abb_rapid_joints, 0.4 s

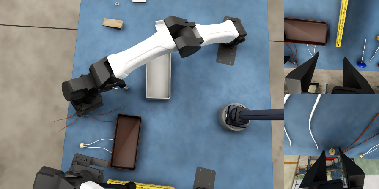R joints 37 57 48 42 85 -9, 527 62 14, 38 40 -83, -73 68 -1, 41. L joints 0 24 78 78 89 0, 396 295 111, 0 -2 -100, 1 100 -2, 75. Camera 309 151 915, 4 -18 -98, -98 -22 0
T_ROB_R: MoveAbsJ [37.1,57.2,47.8,41.9,85.1,-8.6], vmax, fine, tool0;
T_ROB_R: g_MoveTo 41.0;
T_ROB_L: MoveAbsJ [0.3,24.0,77.5,78.3,88.9,-0.4], vmax, fine, tool0;
T_ROB_L: g_MoveTo 75.0;

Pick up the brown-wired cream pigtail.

T_ROB_R: MoveAbsJ [37.1,57.1,48.3,41.3,85.0,-8.6], vmax, fine, tool0;
T_ROB_R: g_MoveTo 32.9;
